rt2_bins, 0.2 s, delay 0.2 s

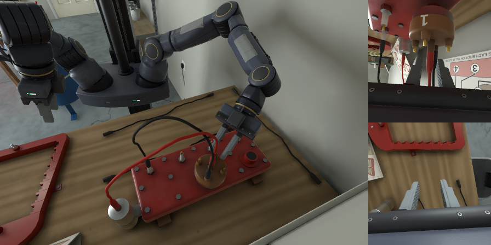R 510 -86 283, 3 -28 -96, -99 -10 0, 38. L 633 349 202, 54 -61 -58, 75 66 0, 25. Base. Camera 884 230 628, -65 7 -76, 11 99 -1

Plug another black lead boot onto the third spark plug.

0 140 145 96 113 125 162 156 102 140 145 156 155 136 176 128 128 128
